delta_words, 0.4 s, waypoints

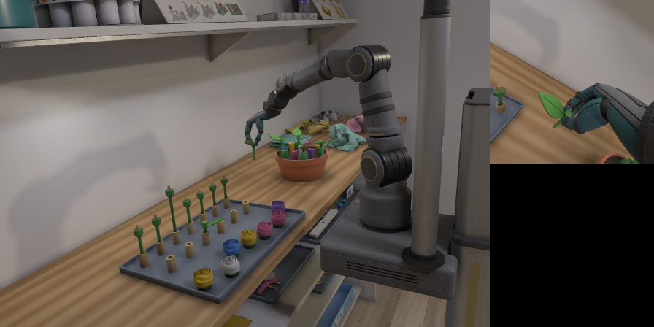R 1 338 1319, -17 97 -19, -77 -1 64, 8, tips 13 30 104, 20 50 105, 6 49 106. Base. Camera 524, -2 30 95, 100 8 0

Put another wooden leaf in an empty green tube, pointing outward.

R right 85 up 19 away 95 cw 30 close 8t501506498i499498500m500497499 B500500500
